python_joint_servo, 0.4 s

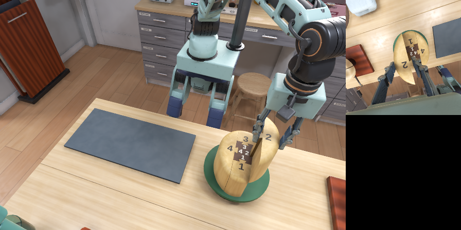R joints -23 38 20 64 -12 80 -141, 523 329 252, 0 0 -100, 4 -100 0, 54. Torso joints 385. Base. Camera 933 223 715, -62 -26 -74, -38 92 0
arm.servo_j([-0.398, 0.666, 0.346, 1.120, -0.217, 1.394, -2.465])
arm.gripper.move(0.054)
torso.move(0.385)
base.move(0.000, 0.000, 0.000)

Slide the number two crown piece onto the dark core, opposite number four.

arm.servo_j([-0.390, 0.685, 0.344, 1.206, -0.227, 1.289, -2.454])
arm.gripper.move(0.045)
